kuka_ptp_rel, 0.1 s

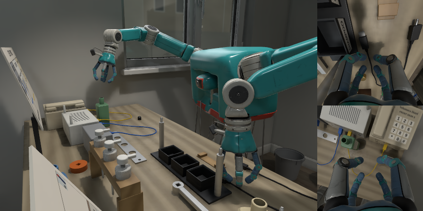R joints 117 50 -98 78 115 -65 145, 601 -139 198, 27 21 -94, -9 -97 -24, 45, tips 0 -29 123, 29 0 124, 0 29 123, -29 0 123. L joints 86 122 -102 132 -93 70 -93, 261 519 31, -4 13 -99, -49 -86 -10, 27, tips 0 19 123, 20 0 123, 0 -21 123, -21 0 123. Torso joints 299. Base. Camera 551 941 351, -20 -94 -27, -98 21 -1

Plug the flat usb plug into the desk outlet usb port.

L: PTP_REL {A1 -0.49, A2 -0.54, A3 -0.48, A4 -0.13, A5 -0.62, A6 -0.84, A7 0.47}
L: GRIP(19.6)
L: SET_thumb({thumb_x 0.0, thumb_y -3.2, thumb_z 0.1})
L: SET_index({index_x -2.2, index_y 0.0, index_z 0.1})
L: SET_middle({middle_x 0.0, middle_y 1.6, middle_z 0.1})
L: SET_ring({ring_x 3.1, ring_y 0.0, ring_z 0.1})
